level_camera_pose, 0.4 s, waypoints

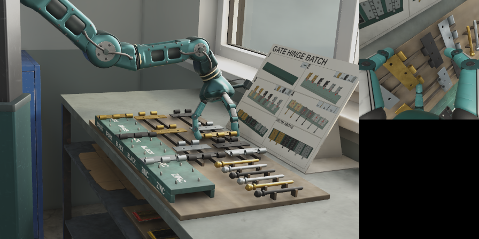R 141 432 1481, 18 88 -43, -62 -23 -75, 121, tips 0 -69 153, 59 34 153, -60 35 152. Base. Camera 476, 1 26 96, 100 -5 0
R535608620518588457438477425121t500500500i500500500m500500500 B500500500

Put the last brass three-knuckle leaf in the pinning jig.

R535609620519588457438477425118t500502500i498498500m503499500
